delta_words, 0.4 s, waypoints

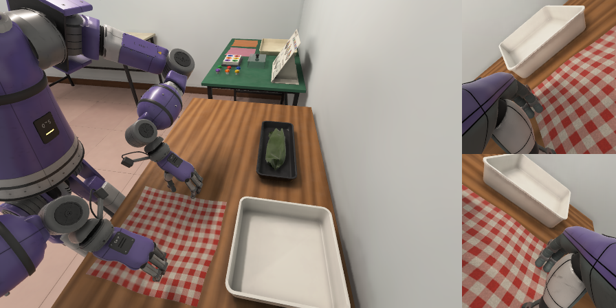R -206 540 219, 1 100 0, 98 -1 -20, 55, tips 15 12 124, 21 82 126, 4 82 125, -13 82 122. L -155 540 439, 1 100 0, -95 1 30, 56, tips 15 -12 125, 21 -82 125, 4 -82 125, -13 -83 122. Base. Camera 1395, 0 66 75, 100 0 0

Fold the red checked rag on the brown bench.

R left 16 down 15 away 3 tipaway 0 open 1t500500500i500500500m500500500r500500500 L left 16 down 15 away 3 tipaway 0 open 1t500501500i500500500m500500500r500500500 B500500500
